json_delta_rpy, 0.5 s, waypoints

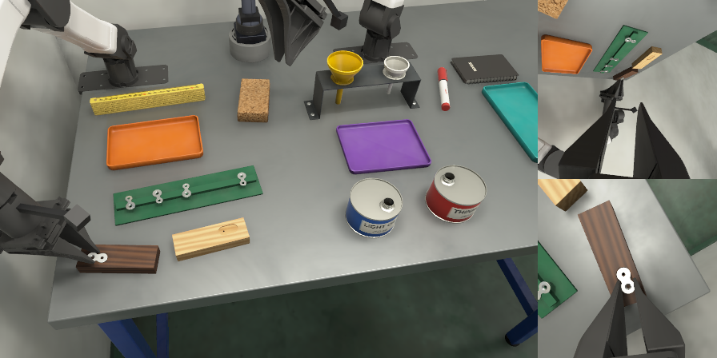R 535 -325 34, 12 34 -93, 94 -35 -1, 15. L 301 21 189, 52 -57 -64, 85 44 29, 27. Camera 899 -115 619, -62 11 -78, 17 99 1

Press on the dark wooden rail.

{"right": {"rotation": {"roll": 0.4, "pitch": -0.1, "yaw": 0.4}, "grip": 0.28}, "left": {"position": {"x": 0.1, "y": -0.3, "z": 0.4}, "rotation": {"roll": 0.0, "pitch": 0.0, "yaw": -0.1}}}
